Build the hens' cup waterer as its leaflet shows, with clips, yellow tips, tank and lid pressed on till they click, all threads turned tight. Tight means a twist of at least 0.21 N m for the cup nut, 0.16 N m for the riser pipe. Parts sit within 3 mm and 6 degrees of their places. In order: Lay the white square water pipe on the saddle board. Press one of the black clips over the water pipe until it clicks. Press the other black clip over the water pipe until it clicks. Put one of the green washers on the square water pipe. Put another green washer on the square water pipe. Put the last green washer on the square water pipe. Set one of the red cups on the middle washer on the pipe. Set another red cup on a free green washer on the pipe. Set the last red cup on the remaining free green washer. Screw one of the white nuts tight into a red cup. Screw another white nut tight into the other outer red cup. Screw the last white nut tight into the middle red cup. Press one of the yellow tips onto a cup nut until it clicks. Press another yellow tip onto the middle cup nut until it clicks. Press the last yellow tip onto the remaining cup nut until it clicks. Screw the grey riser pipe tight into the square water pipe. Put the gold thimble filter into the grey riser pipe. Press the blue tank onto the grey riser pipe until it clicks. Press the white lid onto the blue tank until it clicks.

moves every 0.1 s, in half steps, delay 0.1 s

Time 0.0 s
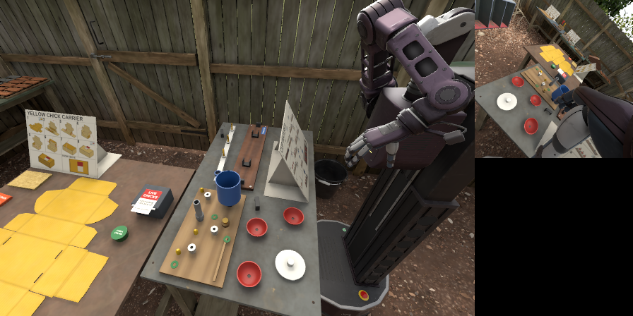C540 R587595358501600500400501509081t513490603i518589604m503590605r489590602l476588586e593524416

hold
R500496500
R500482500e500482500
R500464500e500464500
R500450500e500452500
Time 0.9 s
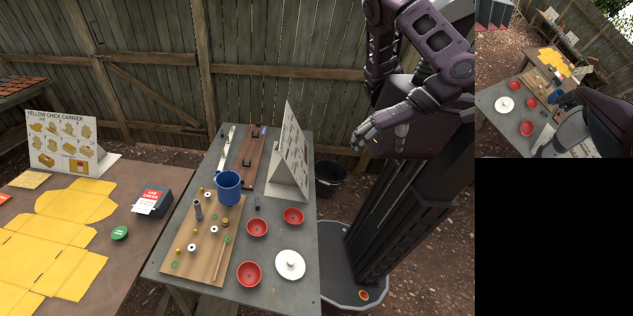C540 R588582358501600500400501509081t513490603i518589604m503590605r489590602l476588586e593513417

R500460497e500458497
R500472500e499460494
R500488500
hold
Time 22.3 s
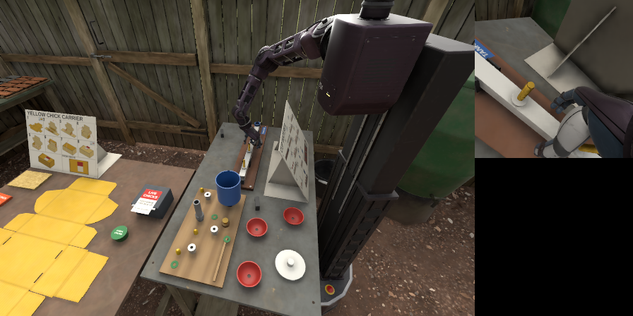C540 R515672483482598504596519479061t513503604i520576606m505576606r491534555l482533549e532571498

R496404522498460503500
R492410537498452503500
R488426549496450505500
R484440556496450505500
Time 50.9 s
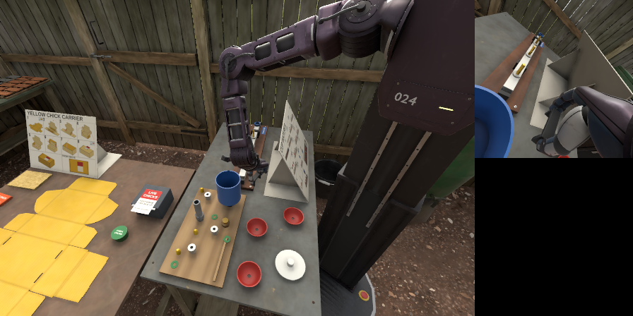C540 R516648400506600496556500583046t512509605i520568605m506568605r491535548l482535543e502549411

R467440576499552489500
R462456592502552491500
R457470605505552494500
R456476610507552500500
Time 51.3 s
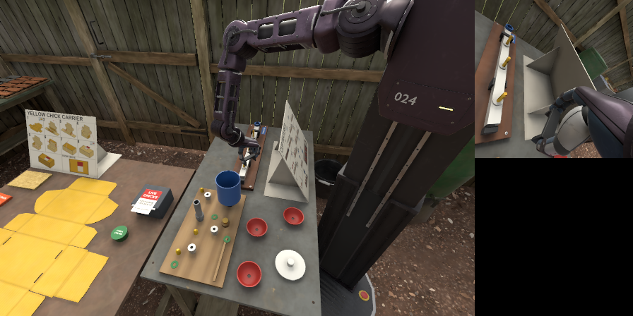C540 R509637417511599492583495556046t512509605i520568605m506568605r491535548l482535543e505536424

R460474608509550505500
R469470602511550509500
R474466599511550509500
R491452584508550509500
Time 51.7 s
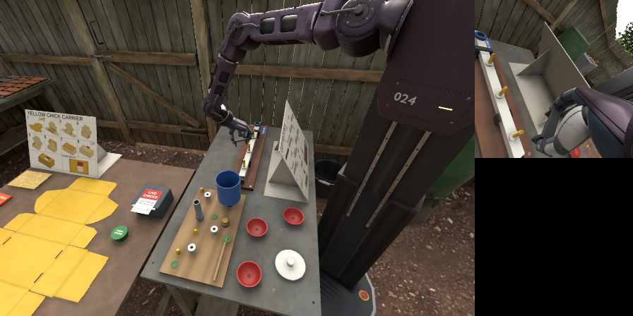C540 R501632439505600496597496522046t512509605i520568605m506568605r491535548l482535543e508531429

R514432564507550508500
R535424542505546506500
R549432522503538502500
R542458507502526501500
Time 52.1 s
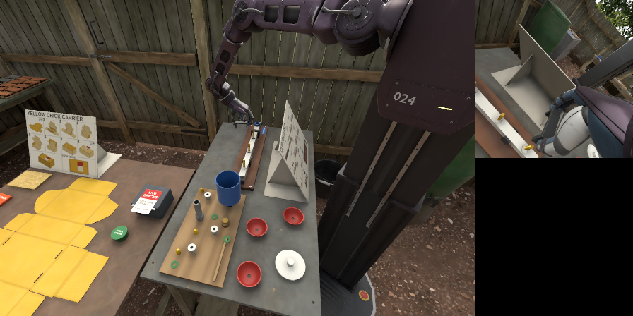C540 R504619452499600499599501488046t512509605i520568605m506568605r491535548l482535543e512521435

R524492501500514500500
R510512500501508498500
hold
R500504497498500499500
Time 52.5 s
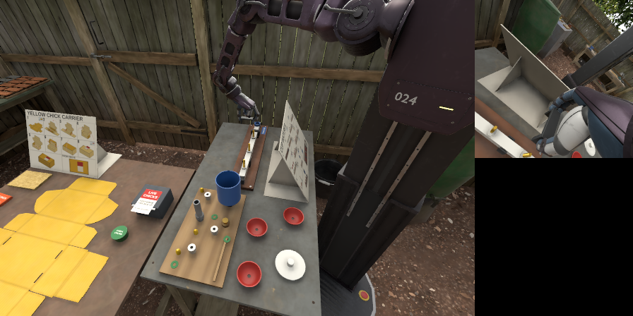C540 R509617453499600500598501478046t512509605i520568605m506568605r491535548l482535543e515516437

hold
hold
hold
R501504496e503508502
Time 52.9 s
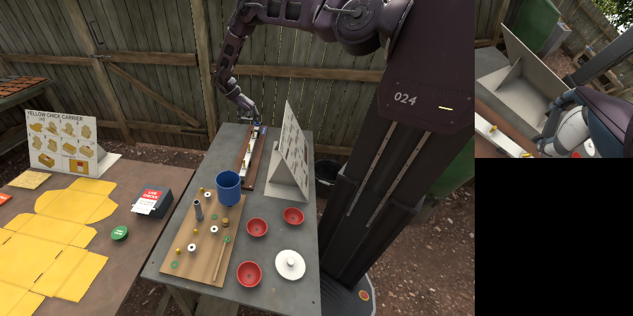C540 R509617453500600499598500478046t512509605i520568605m506568605r491535548l482535543e514517437

R501514496e503518502
R501526498e503530502
R501538498t503524495i500488498m499488497r500501499e498542499
R500548497e494552495
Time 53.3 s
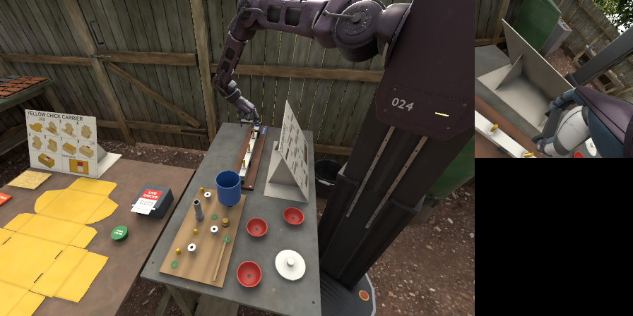C540 R509621453499600499598500478046t512509605i520568605m506568605r491535548l482535543e515520438

R501546496e494550495
R501538496e497542498
R502532497e498536499
R501530498e500534497
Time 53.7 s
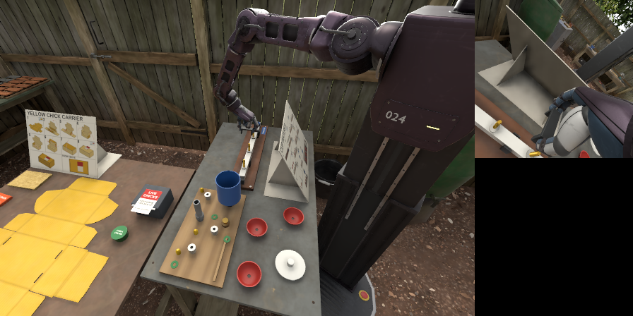C540 R509630453500600499598500478046t513509604i521568605m505568605r491536547l482535543e514529437

R501536498e498542499
R501542498e500548500
R500546497t501524496i499488499e500550500
R500540497e498546499
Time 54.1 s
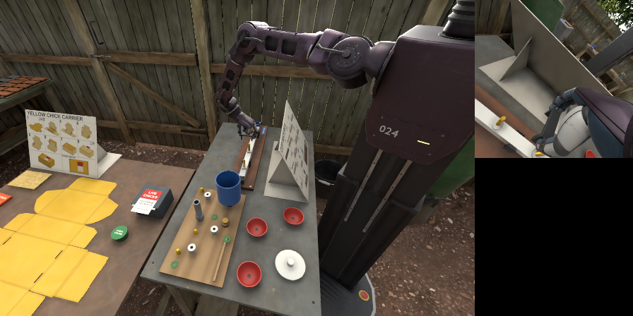C540 R509639453500600499598500478046t513509604i521568605m505568605r491536547l482535543e514537437

R501536496e498542499
R502538497e498544499
R501544498e498550499
R501546498e498552499
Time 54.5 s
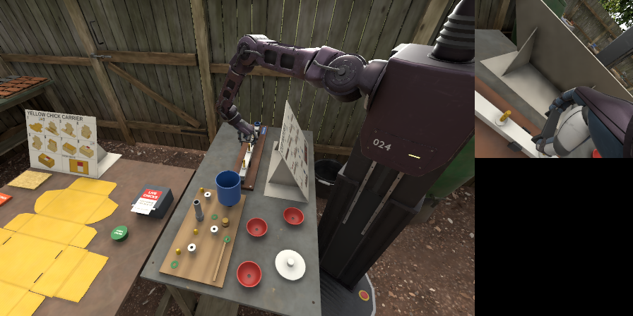C540 R509647453500600499598500478046t513509604i521568605m505568605r491536547l482535543e514546437

R502548497e498552499
R501546496e500550500
R500544497e500550500
R501542498e500546500
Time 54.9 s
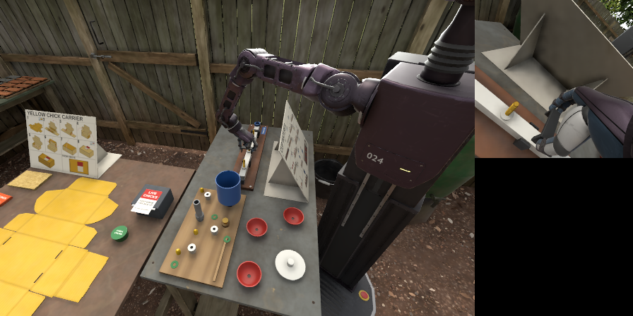C540 R509657453500600499598500478046t513509604i521568605m505568605r491536547l482535543e514556437

R501534498e500540500
R500524497e503530502
R502512497
hold
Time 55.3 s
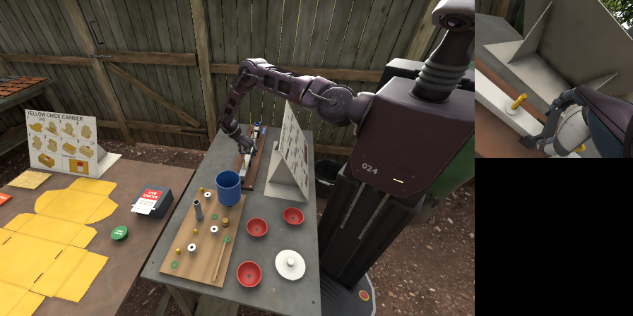C540 R509664453499600499598500478046t513509604i521568605m505568605r491536547l482535543e515563438

hold
R500500497
hold
hold
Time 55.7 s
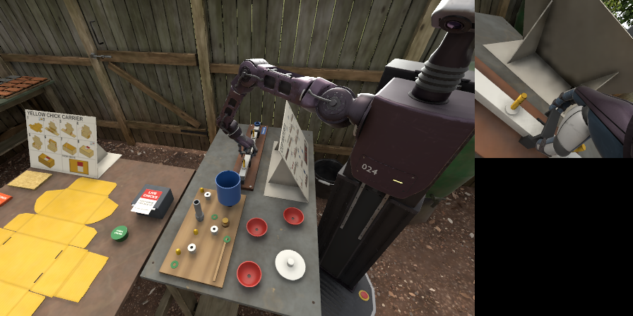C540 R509664453499600499598500478046t513509604i521568605m505568605r491536547l482535543e515564438

R500508497
R500514497t500524496
R500514497
R500508497
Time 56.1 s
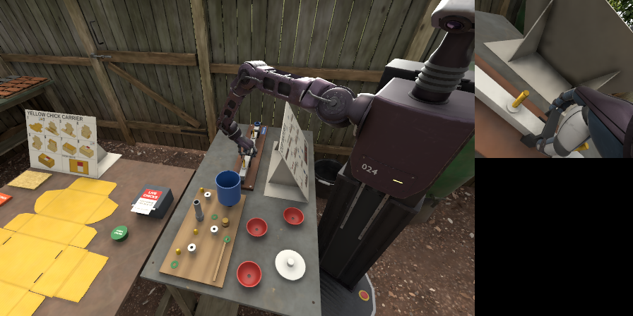C540 R508666453500600499598500478046t512509604i521568605m505568605r491536547l482535543e514565437

hold
R501500498
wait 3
R502500497
R502500497502504501500t503524496
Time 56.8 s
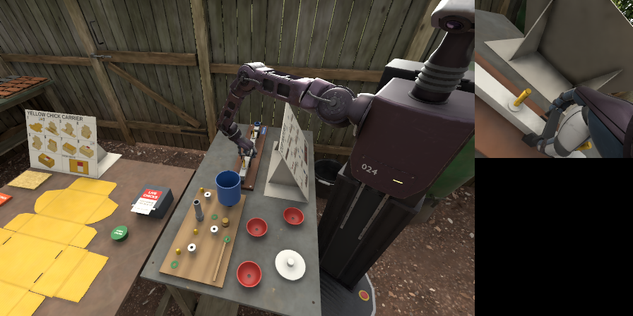C540 R508667453500600499598500478046t511509604i521568605m505568605r491536547l482535543e514567437

R502504497
R501508498
R501510498
R501510498
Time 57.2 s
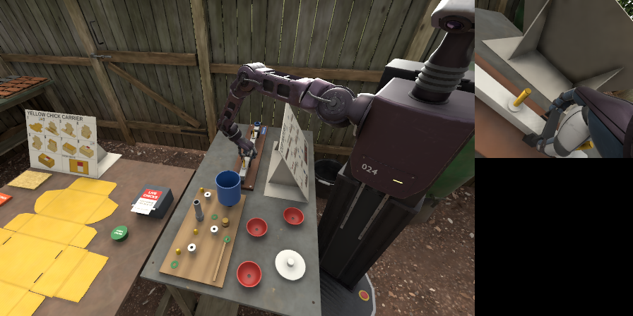C540 R509668453499600500597501477046t512509604i521568605m505568605r491536547l482535543e514567436

R501510498
R501510498
R500510497
R500510497
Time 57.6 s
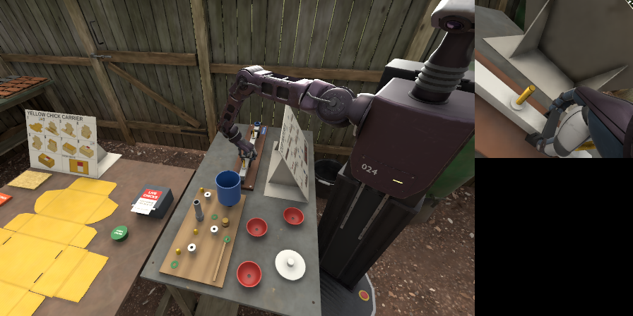C540 R509670453499600500597501477046t512509604i521568605m505568605r491536547l482535543e513570435

R501510498
R501512498500500500500
R501510496
hold
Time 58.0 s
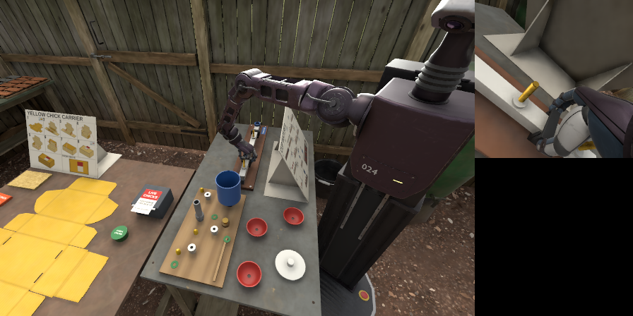C540 R509673453499600499597501477046t512509604i521568605m505568605r491536547l482535543e512572434

R501500498
hold
hold
Rt504528495i498486498m500487497
Rt504529494
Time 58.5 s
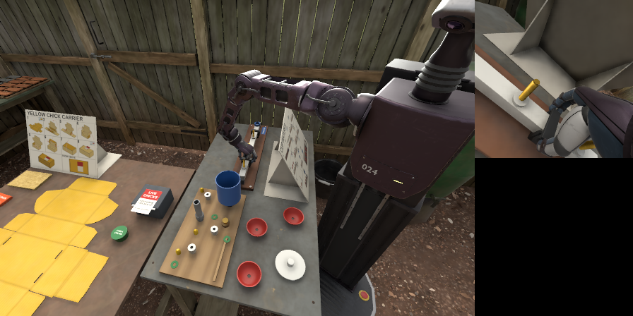C540 R509673453499600499597501477046t512509604i521568605m505568605r491536547l482535543e511573434

R501502498
R501506498m499486497
R501508498
R501512498
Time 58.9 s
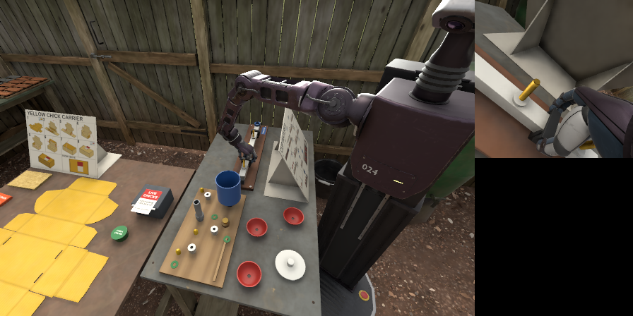C540 R509673453499600500597501477046t512509604i520568605m505568605r491536547l482535543e511573434

R501516498
R501518498
R501518498
hold
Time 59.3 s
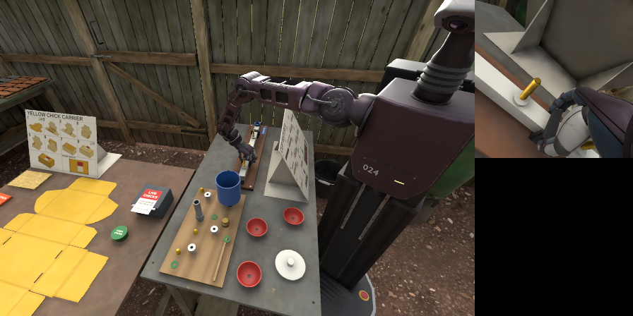C540 R509674453499600500597501477046t512509604i519567605m504567604r491536547l482535543e511574433

R500500500
hold
hold
Rt503528494
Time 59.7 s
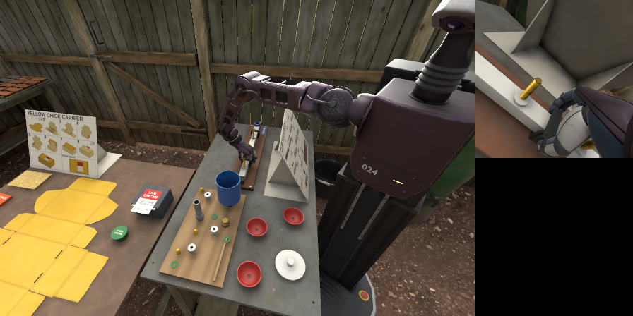C540 R509674453499600499597500477046t512509604i519568605m504568605r491536547l482535543e511574434

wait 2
R501500498t501515499i500493500m500493499
R500498497t501500500i500499500m500499500
Rt500498500i500502500m500502500
Rt500496500i500504500m500504500
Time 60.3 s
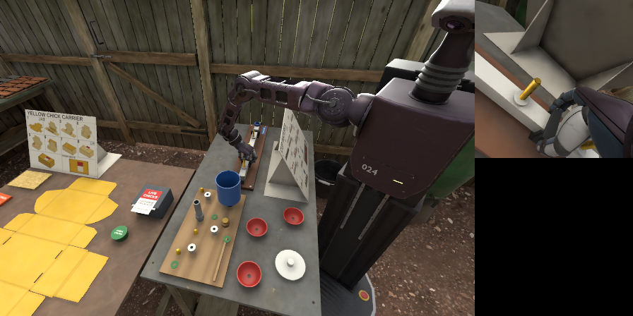C540 R509674453499600499597500477049t512508604i520569606m504569605r491536547l482535543e511573434

Rt500491500i500509500m500509500r500500501l500500501
Rt501493500m501509500r500497503l500500503
Rt501497500i500504500m501504500r500498505l500499503
R502498497r500499503l501498505
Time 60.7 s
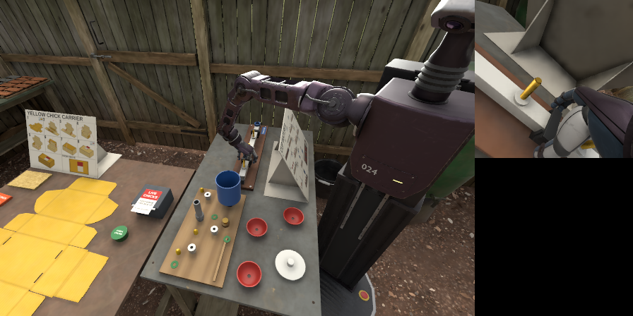C540 R508674453499600499597501477065t512500604i520578606m505578605r491534549l481535545e511573434

Rr500500502l501498503
R502490497t500501500r500500502l501499502
R501476498l500500502
R501464498r500500502
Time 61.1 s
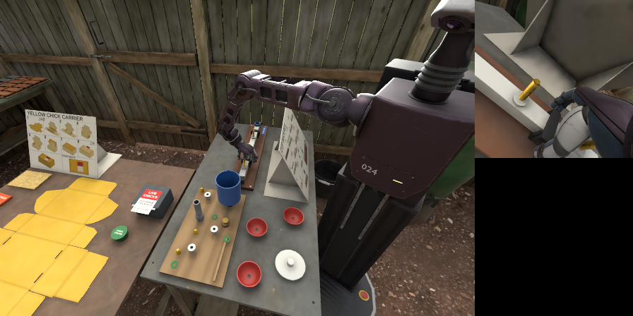C540 R509673453499600499597501477064t512501604i520577606m505577605r492533553l482533548e511573434

R501460498r500500502
R500470497
Rr500500501
R501496496
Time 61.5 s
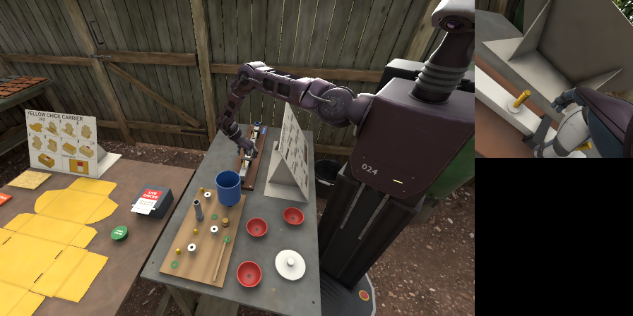C540 R509666453499600499597501477063t513501604i520577606m505577605r492533555l482533550e514566437

hold
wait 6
Rm500499500
Rt500497500i498503500m499488497
Rt500493500i496508500m499473486
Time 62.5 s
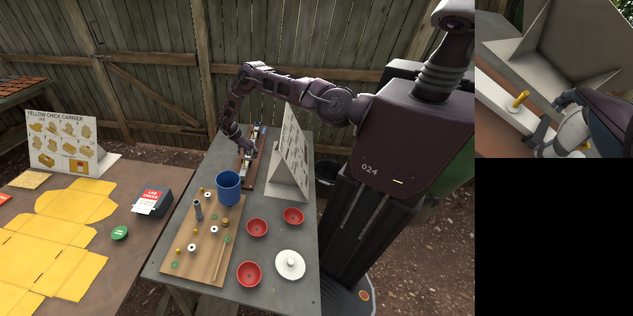C540 R509666453499600499597501477063t513501604i520577606m505577605r492533555l482533550e514566437

Rt500490499i494510498m500463467
Rt500491499i495507498m501473463
Rm501488476
Rm500497491
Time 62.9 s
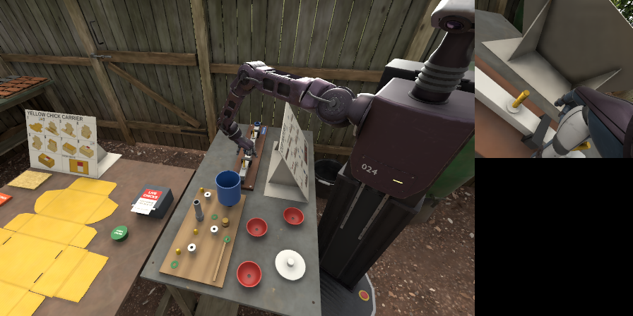C540 R509666453499600499597501477058t512492604i514586605m505539575r492533555l482533550e514566437

Ri500503499m500499495
hold
hold
hold
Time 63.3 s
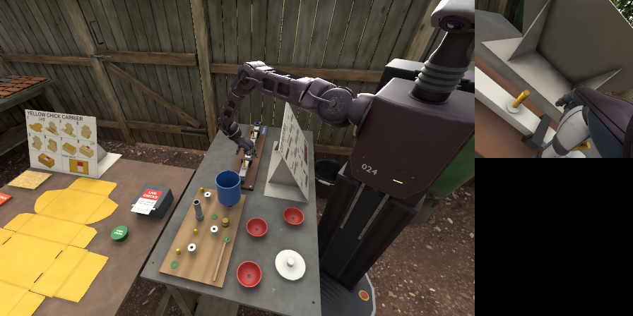C540 R509666453499600499597501477060t512490603i513588604m505536563r492533555l482533550e514566437

hold
hold
R501474496500508500500t500508500i499492500
R502448494500518500500t501514496i500488495
R505422486502532501500t500516490i500488493
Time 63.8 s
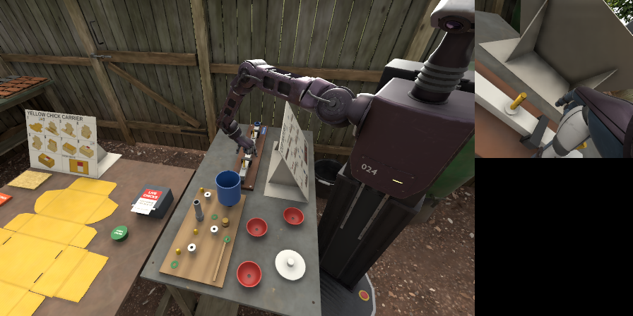C540 R508663453499600500596501473053t513494604i512583605m505536562r492533555l482533550e515564437

R508408476502542501500t500513487i500489487
R511406456502550501500t500511491i500490491
R516422437500554503500t501509495i501490494
R518450421500554503500t500502499i500498500
